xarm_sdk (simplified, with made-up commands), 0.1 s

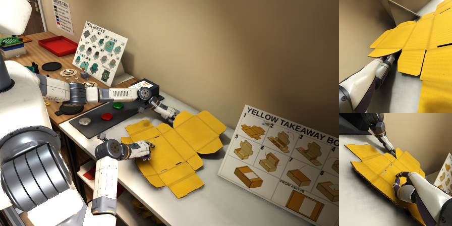R 453 36 788, 32 3 -95, 94 8 32, 0, tips 32 78 94, 29 115 119, 5 40 64, -10 38 59, -22 38 54. L 693 163 762, 18 -23 -96, -61 74 -29, 29, tips 56 -104 74, 27 -142 97, 4 -153 102, -17 -145 97, -40 -123 85. Base. Camera 72 -609 1575, 50 64 -59, 81 -58 6
right.set_servo_cartesian([452.9, 36.1, 788.0, 161.5, -0.3, 95.1])
right.set_gripper_position(0)
right.move_thumb(32.3, 78.1, 93.5)
right.move_index(28.6, 114.9, 118.8)
right.move_middle(5.3, 39.9, 63.9)
right.move_ring(-10.0, 37.8, 58.7)
right.move_little(-22.0, 37.5, 54.5)
left.set_servo_cartesian([693.4, 163.4, 762.4, -163.1, -0.1, -140.7])
left.set_gripper_position(254)
left.move_thumb(55.5, -104.0, 74.4)
left.move_index(26.7, -142.4, 97.3)
left.move_middle(4.1, -152.9, 102.3)
left.move_ring(-17.2, -145.2, 97.5)
left.move_little(-40.2, -123.3, 85.0)
base.move(0.0, 0.0, 0.0)

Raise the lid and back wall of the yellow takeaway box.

right.set_servo_cartesian([452.3, 34.6, 781.5, 163.1, 0.2, 95.2])
right.move_thumb(32.1, 77.5, 94.0)
right.move_index(28.7, 106.5, 122.4)
right.move_middle(5.3, 39.9, 63.8)
right.move_ring(-10.2, 37.0, 59.0)
right.move_little(-21.7, 37.6, 54.5)
left.set_servo_cartesian([699.2, 158.2, 766.5, -161.3, -0.3, -142.5])
left.set_gripper_position(255)
left.move_index(26.7, -141.6, 97.7)
left.move_middle(4.4, -153.1, 102.5)
left.move_ring(-17.2, -144.7, 97.9)
left.move_little(-39.9, -123.2, 85.5)
base.move(0.0, -0.1, 0.0)
